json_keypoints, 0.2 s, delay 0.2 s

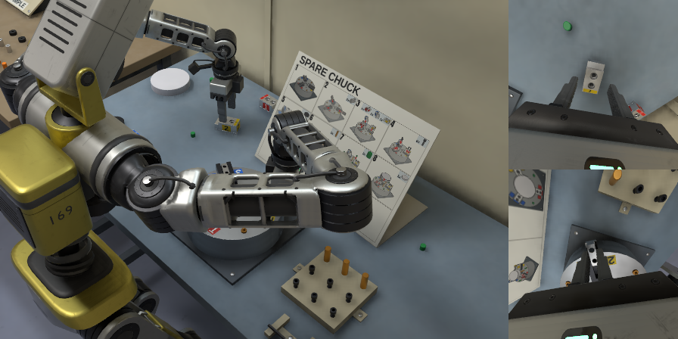R 364 -222 110, 0 0 -100, -87 -50 0, 14. L 538 163 62, 0 0 -100, 90 44 0, 56. Base. Camera -309 -814 1032, 51 53 -68, 71 -70 -1
{"right": {"points": [363.5, -222.6, 230.4, 378.4, -214.0, 110.5, 349.3, -230.9, 110.4]}, "left": {"points": [538.0, 162.7, 182.2, 571.8, 179.2, 62.1, 503.7, 146.2, 62.3]}, "base": [0.0, 0.0, 0.000]}

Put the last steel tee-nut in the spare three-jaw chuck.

{"right": {"points": [358.5, -214.2, 231.4, 367.4, -209.1, 111.5, 350.1, -219.1, 111.4]}, "left": {"points": [537.9, 162.9, 182.2, 571.6, 179.3, 62.2, 503.6, 146.3, 62.3]}, "base": [0.1, 0.0, 0.000]}
